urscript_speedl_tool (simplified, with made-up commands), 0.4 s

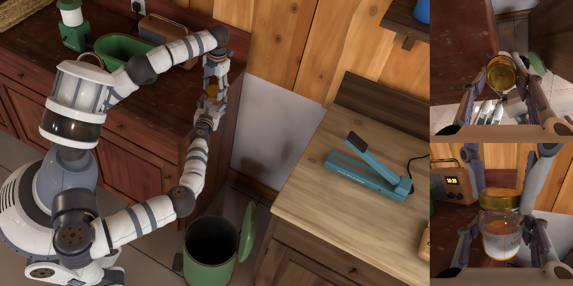R 64 1063 1097, 21 14 97, 98 0 -21, 70. L 61 1003 1089, 0 100 0, 78 0 -62, 59. Camera 1989, 5 77 64, 100 -6 0

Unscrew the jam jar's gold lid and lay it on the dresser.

right: speedl(in_tool([-0.001, -0.001, 0.000, 0.00, 0.00, 0.00]), a=5)
right: rq_move(127)
left: speedl(in_tool([0.000, 0.000, 0.000, 0.00, 0.01, -1.28]), a=5)
left: rq_move(149)
